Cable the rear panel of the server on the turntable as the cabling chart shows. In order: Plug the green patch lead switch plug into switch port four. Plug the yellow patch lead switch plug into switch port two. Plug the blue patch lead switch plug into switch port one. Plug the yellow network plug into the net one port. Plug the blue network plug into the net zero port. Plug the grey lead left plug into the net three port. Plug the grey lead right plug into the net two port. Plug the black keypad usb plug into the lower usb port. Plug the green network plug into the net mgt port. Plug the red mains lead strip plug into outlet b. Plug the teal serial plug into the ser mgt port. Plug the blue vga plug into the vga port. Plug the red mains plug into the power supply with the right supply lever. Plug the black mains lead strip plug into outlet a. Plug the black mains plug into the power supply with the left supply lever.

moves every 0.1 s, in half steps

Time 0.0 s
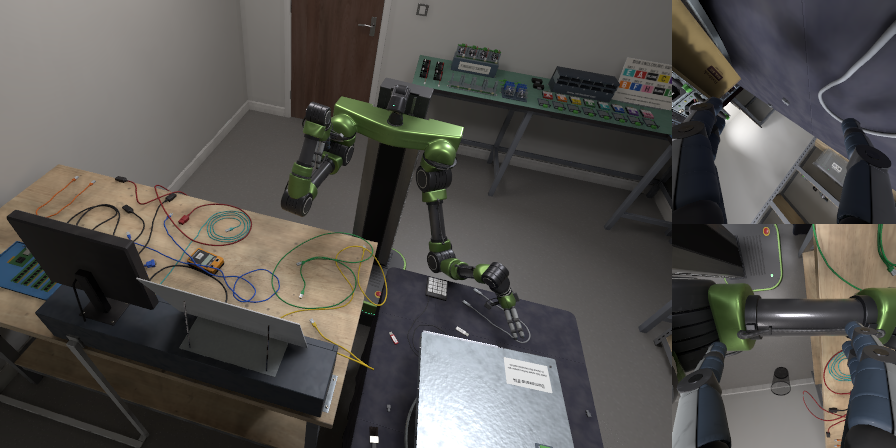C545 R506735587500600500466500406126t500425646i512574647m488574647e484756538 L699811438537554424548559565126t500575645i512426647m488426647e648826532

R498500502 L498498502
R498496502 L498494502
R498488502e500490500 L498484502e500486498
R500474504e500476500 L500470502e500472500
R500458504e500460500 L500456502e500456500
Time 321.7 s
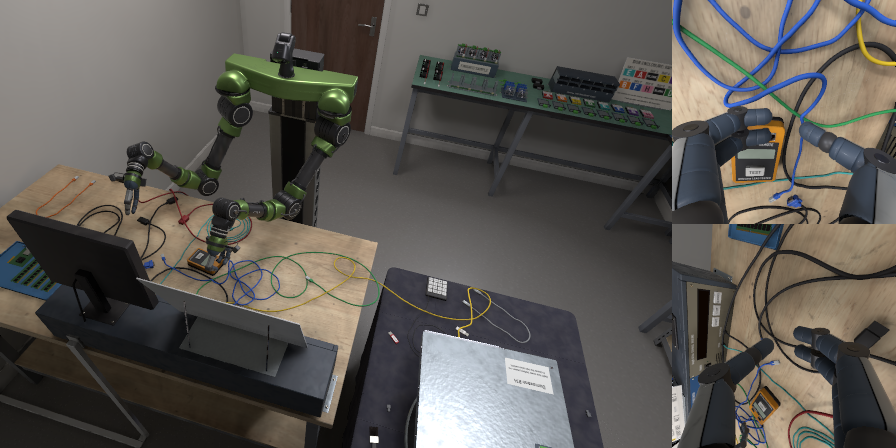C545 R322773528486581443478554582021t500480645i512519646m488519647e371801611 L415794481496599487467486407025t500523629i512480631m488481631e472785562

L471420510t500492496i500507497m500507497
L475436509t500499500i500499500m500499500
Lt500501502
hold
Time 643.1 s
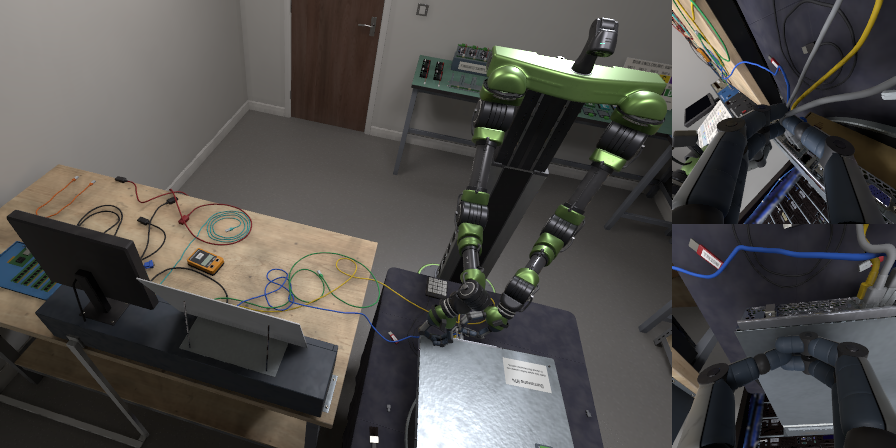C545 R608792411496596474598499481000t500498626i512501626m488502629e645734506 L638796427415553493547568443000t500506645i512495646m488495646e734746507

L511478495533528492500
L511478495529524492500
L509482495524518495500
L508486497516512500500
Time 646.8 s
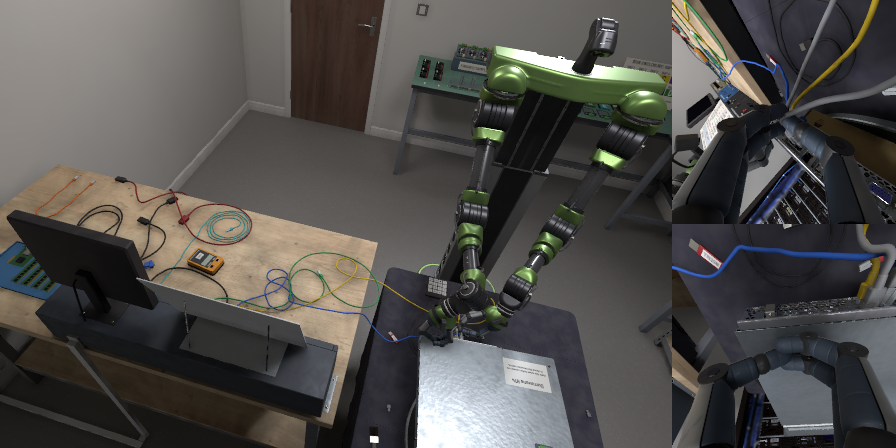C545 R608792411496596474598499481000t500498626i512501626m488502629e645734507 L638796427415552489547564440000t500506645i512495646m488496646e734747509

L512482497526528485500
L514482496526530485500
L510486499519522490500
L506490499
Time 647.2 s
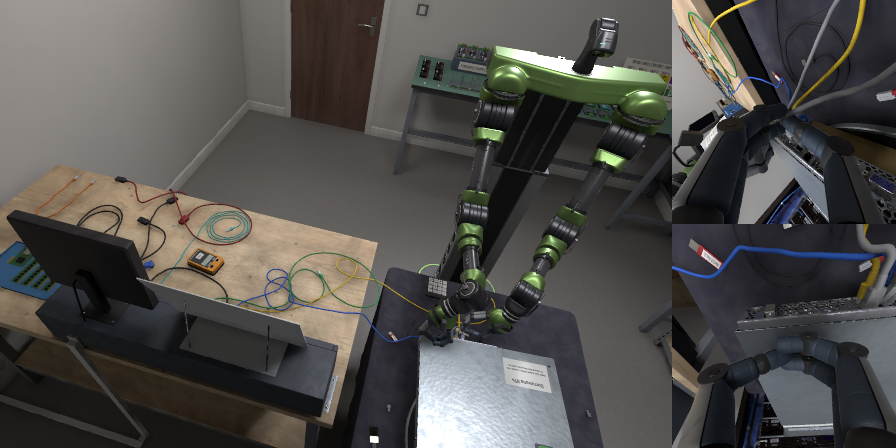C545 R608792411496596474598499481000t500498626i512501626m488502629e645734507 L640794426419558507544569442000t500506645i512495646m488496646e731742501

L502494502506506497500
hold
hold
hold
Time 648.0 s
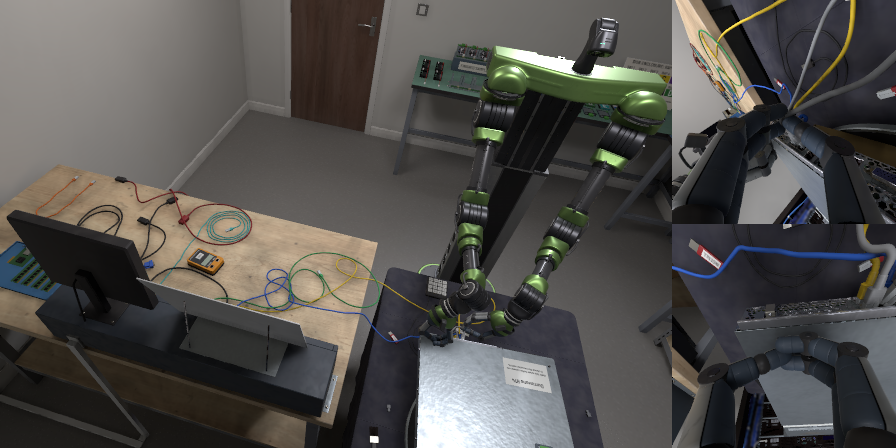C545 R608792411496596474598499481000t500498626i512501626m488502629e645734507 L641793426421559515540568438000t500506645i512495646m488496646e730740498

L504498498
L504496498
L504496500
L504494500
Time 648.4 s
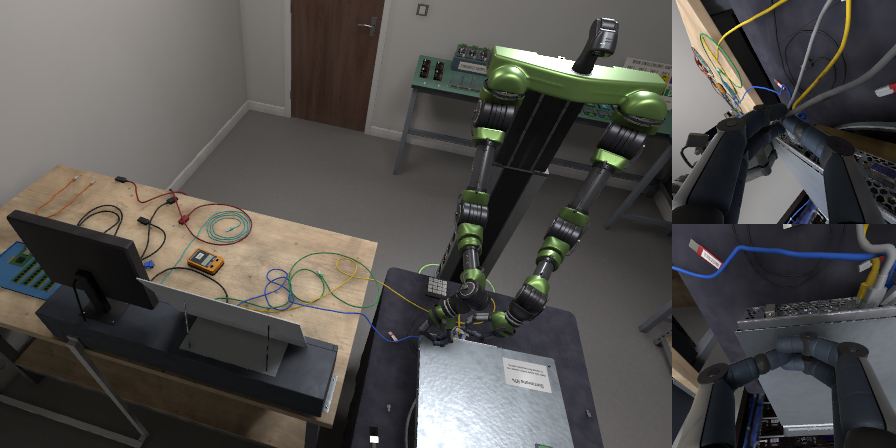C545 R608792411496596474598499481000t500498626i512501626m488502629e645734507 L641793426421560516539568438000t500506645i512495646m488496646e730739497

L504494500
L504494500
hold
hold
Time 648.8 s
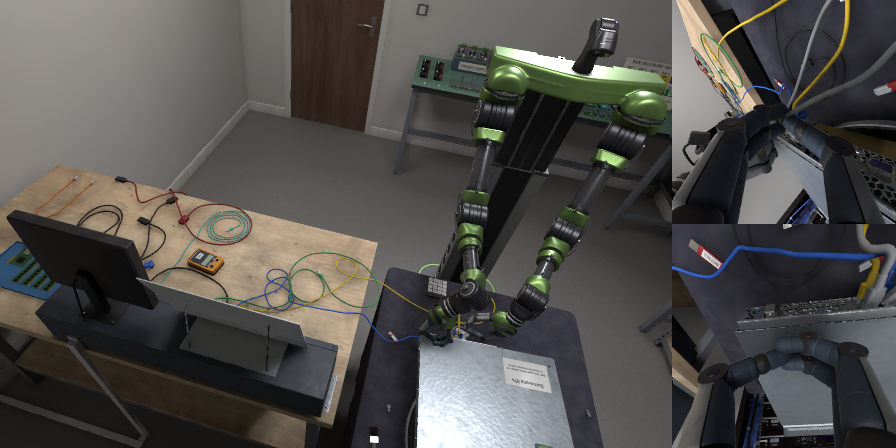C545 R608792411496596474598499481000t500498626i512501626m488502629e645734507 L642792425421560515539568438000t500506645i512495646m488496646e731739497

hold
L500502502501500506500
L500506500501500510500
L500508500501500512500
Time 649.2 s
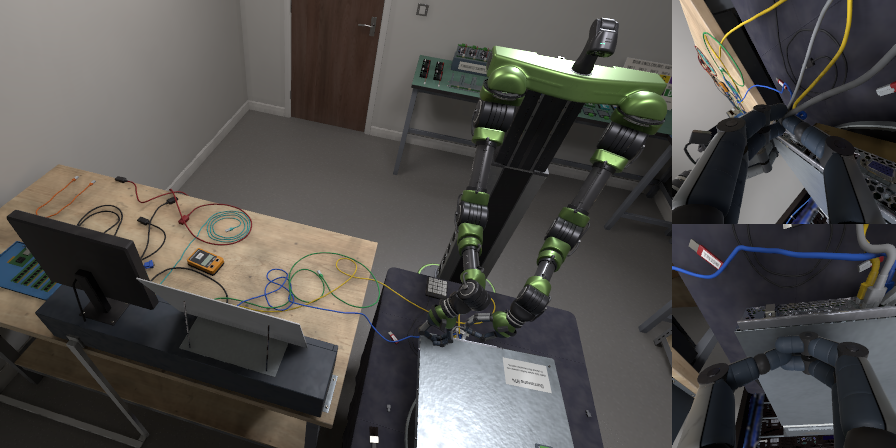C545 R608792411496596474598499481000t500498626i512501626m488502629e645734507 L642793425419557516537569438000t500506645i512495646m488496646e731740497

L500508500501500510500
hold
L500502502500500504500
L502498502
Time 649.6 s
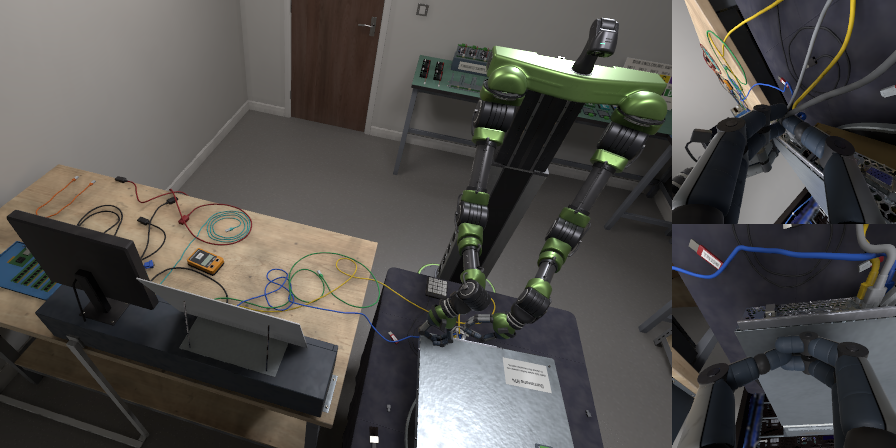C545 R608792411496596474598499481000t500498626i512501626m488502629e645734507 L642793425417554516534571438000t500506645i512495646m488496646e732740497

L502496500
L504494500
L504494500
hold
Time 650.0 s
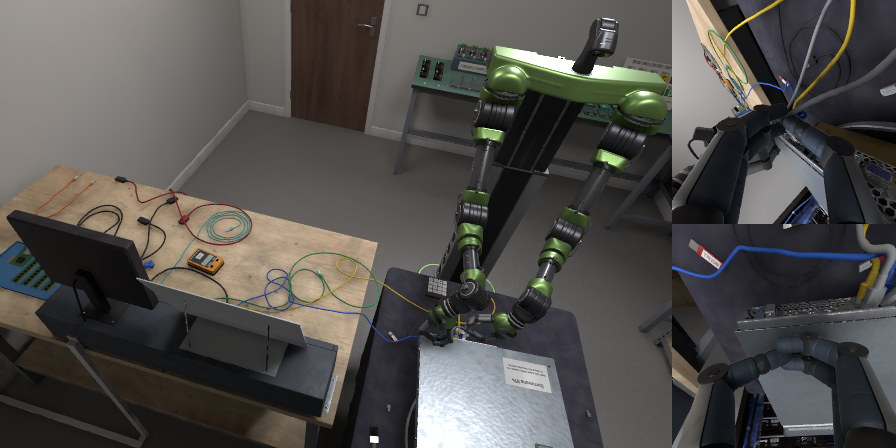C545 R608792411496596474598499481000t500498626i512501626m488502629e645734507 L642793425417554516534571438000t500506645i512495646m488496646e732740497

hold
hold
L499498504500494500500
L495498505500486502500
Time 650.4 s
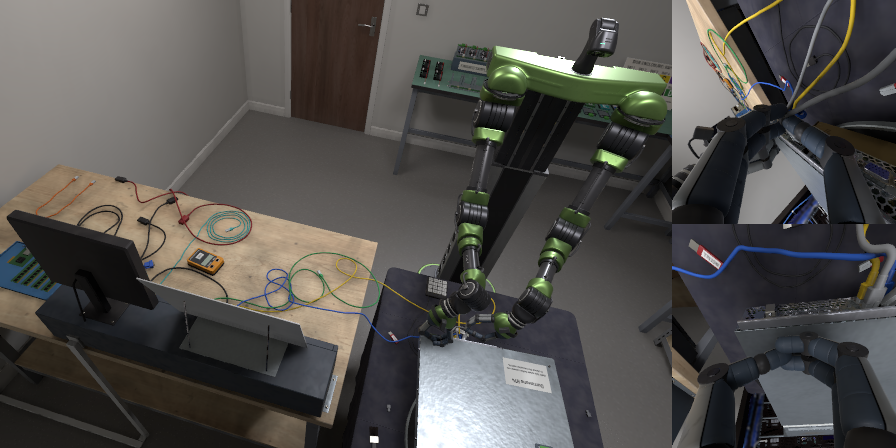C545 R608792411496596474598499481000t500498626i512501626m488502629e645734507 L642793425417554515535571439000t500506645i512495646m488496646e732740497

L491498507499478504500
L489498507497474506500
L489500509495472507500
L489500507495472507500
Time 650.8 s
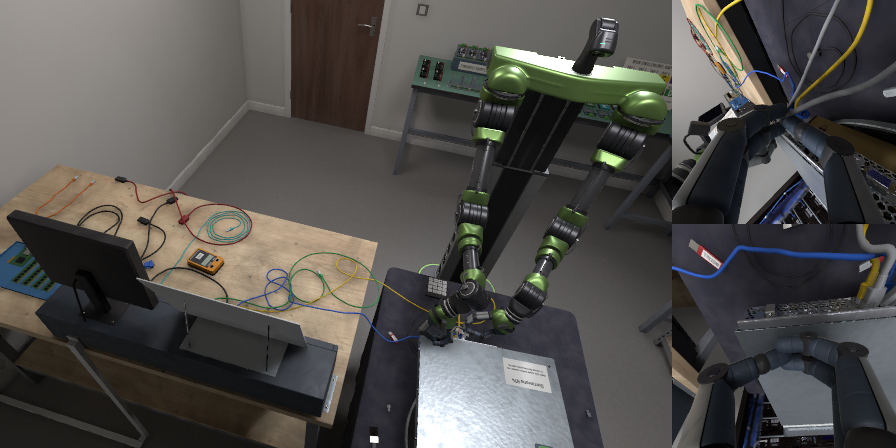C545 R608792411496596474598499481000t500498626i512501626m488502629e645734507 L640792426414551503541571443000t500506645i512495646m488496646e734743502

L489502507493472507500
L487502506493474505500
L491502505493482505500
L494500503
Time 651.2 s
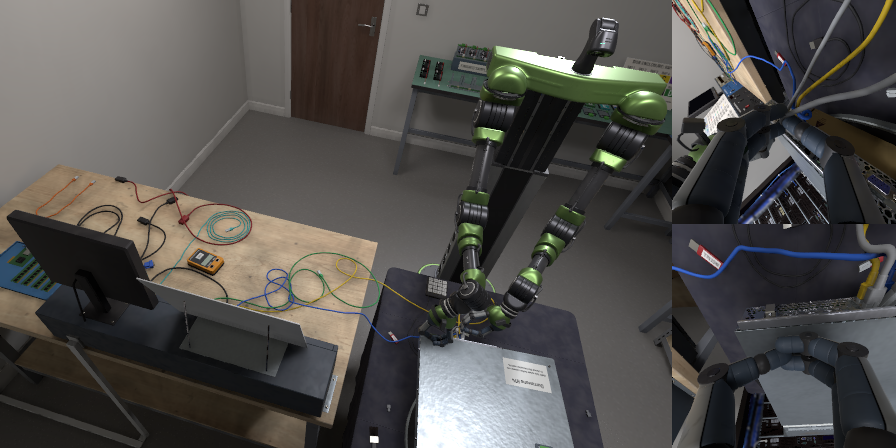C545 R608792411496596474598499481000t500498626i512501626m488502629e645734507 L639793426413549490546570446000t500506645i512495646m488496646e735746507

hold
hold
hold
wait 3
L500500500
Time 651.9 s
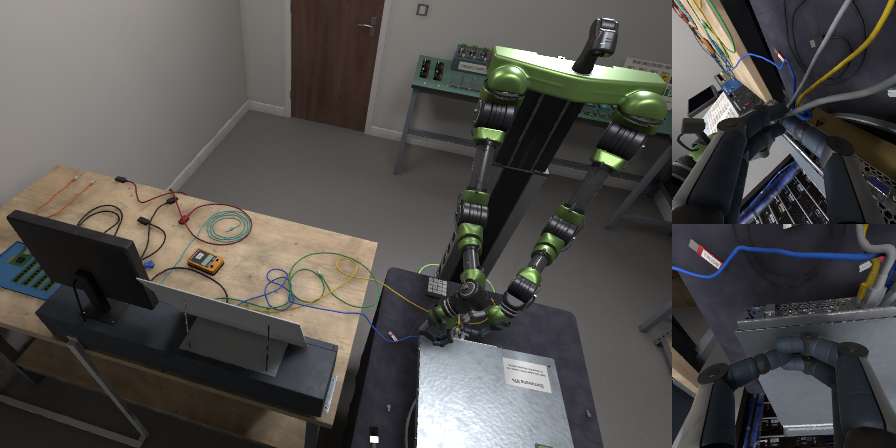C545 R608792411496596474598499481000t500498626i512501626m488502629e645734507 L638793426413548489546570446000t500506645i512495646m488496646e735747508

hold
hold
L498504502497498504500
L498506502491496507500
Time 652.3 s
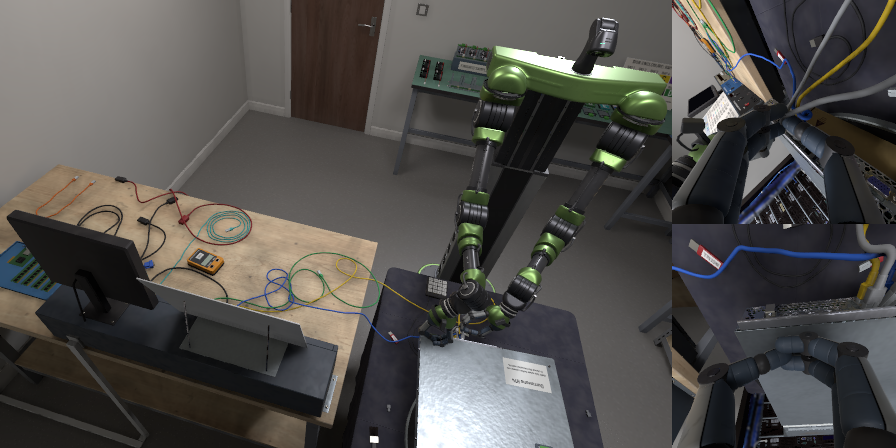C545 R608792411496596474598499481000t500498626i512501626m488502629e645734507 L638793426413548488546570446000t500506645i512495646m488496646e735747508

L498510502484496502500
L498508502481496494500
L498508502482498500500
L498508502483498508500
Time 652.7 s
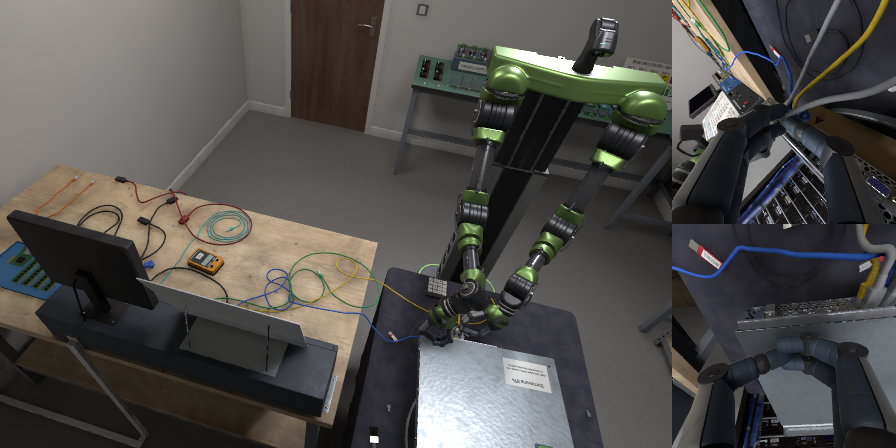C545 R608792411496596474598499481000t500498626i512501626m488502629e645734507 L638794426413546483547565441000t500506645i512495646m488496646e736748510

L498508502483498506500
L498508502482498498500
L498508502484498500500
L498508502485498506500
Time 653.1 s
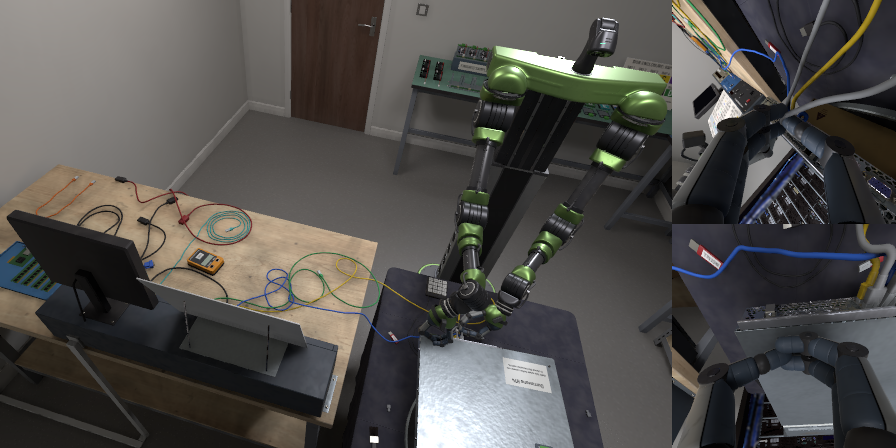C545 R608792411496596474598499481000t500498626i512501626m488502629e645734507 L638796426413543478546560435000t500506645i512495646m488496646e737749513

L500508500487500506500
L500508500488502499500
hold
hold
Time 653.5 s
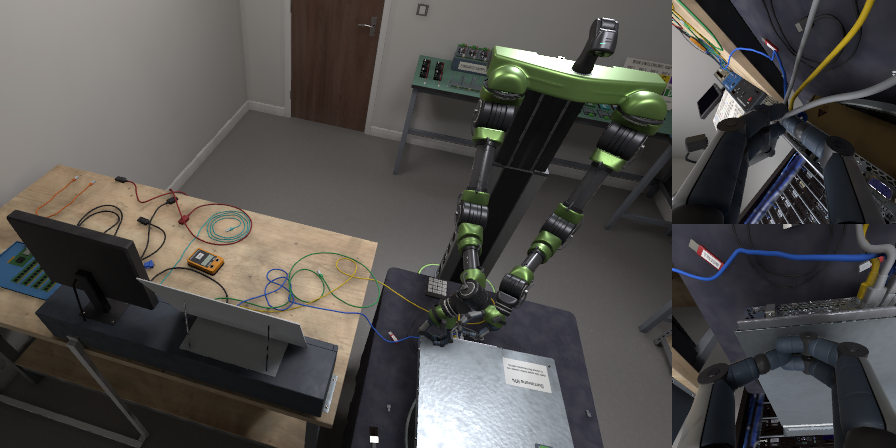C545 R608792411496596474598499481000t500498626i512501626m488502629e645734507 L638797426412540476545556431000t500506645i512495646m488496646e738750514

hold
hold
hold
L500502498
R501512508
